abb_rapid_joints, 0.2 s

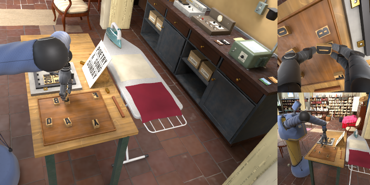R joints 113 28 -118 118 -70 12 110, 647 -112 943, -3 -7 -100, 40 91 -8, 46, tips 0 -35 177, 15 34 178, -15 34 178. Torso joints 678. Base. Camera 507 -1172 1917, 40 65 -64, 91 -37 18
MoveAbsJ [112.9,27.8,-117.9,118.1,-70.4,11.6,110.1], vmax, fine, tool0;
g_MoveTo 45.9;
Set_thumb [0.0,-34.5,176.5];
Set_index [15.2,33.9,178.1];
Set_middle [-15.2,33.8,178.2];
Set_torso [677.8];
Set_base [0.0,0.0,0.0];

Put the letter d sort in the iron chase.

MoveAbsJ [113.8,20.0,-117.6,119.4,-69.2,10.6,93.3], vmax, fine, tool0;
g_MoveTo 30.9;
Set_thumb [0.0,-24.8,174.0];
Set_index [15.2,26.3,176.4];
Set_middle [-15.2,25.4,176.3];
